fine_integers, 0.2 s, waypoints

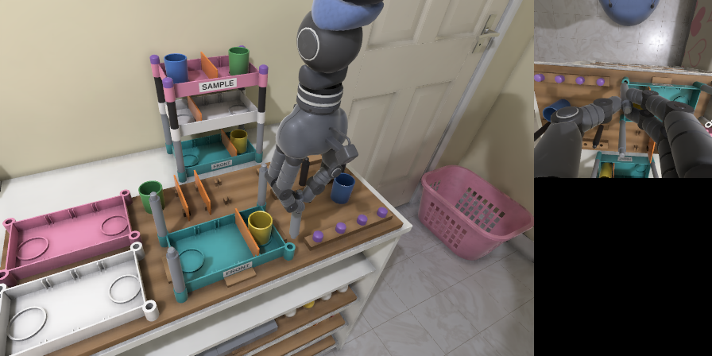R 591 -235 193, 0 -1 -100, 36 93 -1, 3, tips 0 -13 174, 15 13 176, -15 13 177. Base. Camera 383 116 577, 48 -58 -66, -74 -67 6
59088,-23463,19297,5789,30808,-194,317,0,-1262,17448,1517,1322,17643,-1517,1288,17687,0,0,0

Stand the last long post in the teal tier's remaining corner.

59121,-23550,17440,5794,30819,-127,0,0,933,16273,1517,-480,16835,-1517,-668,16785,1,4,-1
